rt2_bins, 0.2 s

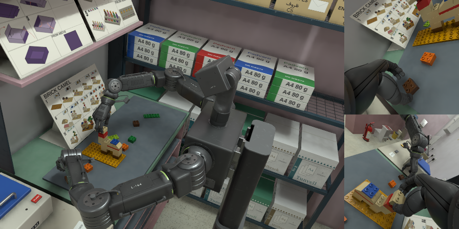R 556 -30 159, 0 0 -100, -1 100 0, 26, tips 13 21 104, 20 60 105, 5 60 105, -8 36 47, -18 35 42. L 571 195 59, 0 -1 -100, -81 59 0, 44, tips 13 -11 104, 20 -67 105, 5 -68 105, -9 -34 55, -18 -33 50. Base. Camera -49 920 1024, 24 -80 -56, -92 -38 14

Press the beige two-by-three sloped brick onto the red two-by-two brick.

0 128 128 128 128 128 128 219 128 131 126 127 126 128 128 127 127 128 128 128 128 128 128 128 128 128 128 128 128 116 128 128 128 128 128 128 128 128 128 128 128 128 128 128 128 128 128 128
